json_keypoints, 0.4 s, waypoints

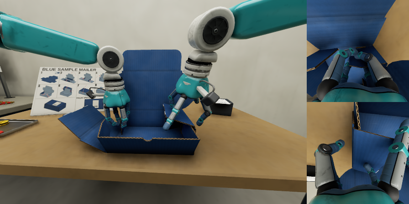R 470 -97 93, 31 6 -95, 63 73 25, 64, tips 0 -48 123, 98 0 107, 0 29 115, -92 0 112. L 513 122 44, 13 0 -99, 75 65 9, 6, tips 0 -2 120, 9 0 122, 0 -22 126, -14 0 128. Base. Head 0 14. Camera 167 -1 209, 97 0 -24, 0 -100 0
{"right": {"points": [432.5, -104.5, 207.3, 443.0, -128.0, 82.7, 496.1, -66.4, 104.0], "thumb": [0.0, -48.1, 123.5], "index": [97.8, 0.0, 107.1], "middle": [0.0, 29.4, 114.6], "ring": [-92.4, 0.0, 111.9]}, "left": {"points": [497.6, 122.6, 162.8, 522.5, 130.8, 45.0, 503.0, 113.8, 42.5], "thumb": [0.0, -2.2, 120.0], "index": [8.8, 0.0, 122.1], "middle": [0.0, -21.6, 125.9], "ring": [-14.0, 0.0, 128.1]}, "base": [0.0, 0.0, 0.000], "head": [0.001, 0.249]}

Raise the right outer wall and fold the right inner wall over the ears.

{"right": {"points": [432.2, -103.7, 206.0, 438.9, -141.4, 79.8, 508.1, -61.0, 106.9], "thumb": [0.0, -43.1, 123.5], "index": [97.5, 0.0, 107.3], "middle": [0.0, 60.4, 125.0], "ring": [-94.4, 0.0, 109.9]}, "left": {"points": [500.1, 123.1, 160.8, 522.3, 128.8, 42.6, 507.2, 115.8, 40.9], "thumb": [0.0, -21.7, 102.8], "index": [-3.6, 0.0, 114.9], "middle": [-1.0, 2.3, 113.9], "ring": [8.6, -1.0, 116.5]}, "base": [-0.7, 0.0, 0.000], "head": [0.008, 0.249]}
